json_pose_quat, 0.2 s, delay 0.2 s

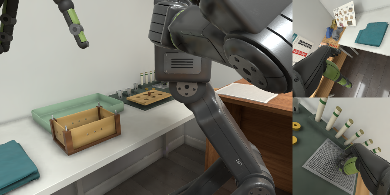R 199 -797 785, 0 1 -100, 87 -49 -1, 4, tips 15 36 124, 24 53 125, 7 59 125, -10 40 61, -21 40 55. L 201 480 1175, -1 0 -100, -94 -34 1, 96, tips 15 12 123, 21 -106 124, 4 -106 125, -13 -107 122, -28 -104 102. Base. Camera -26 768 1192, 22 -92 -31, -97 -22 -3
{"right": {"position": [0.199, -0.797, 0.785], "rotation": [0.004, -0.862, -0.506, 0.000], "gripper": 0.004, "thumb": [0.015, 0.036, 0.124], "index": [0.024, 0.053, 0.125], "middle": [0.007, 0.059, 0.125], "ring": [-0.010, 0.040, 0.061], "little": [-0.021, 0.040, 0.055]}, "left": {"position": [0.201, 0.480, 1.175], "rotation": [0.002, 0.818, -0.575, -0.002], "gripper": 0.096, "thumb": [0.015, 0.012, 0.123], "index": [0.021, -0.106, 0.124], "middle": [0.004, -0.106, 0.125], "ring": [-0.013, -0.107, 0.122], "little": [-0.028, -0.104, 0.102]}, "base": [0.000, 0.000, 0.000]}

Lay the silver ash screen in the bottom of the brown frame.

{"right": {"position": [0.199, -0.797, 0.801], "rotation": [0.004, -0.863, -0.506, -0.001], "gripper": 0.000, "thumb": [0.016, 0.048, 0.120], "index": [0.023, 0.049, 0.123], "middle": [0.006, 0.053, 0.123], "ring": [-0.010, 0.041, 0.057], "little": [-0.021, 0.041, 0.052]}, "left": {"position": [0.201, 0.479, 1.175]}}
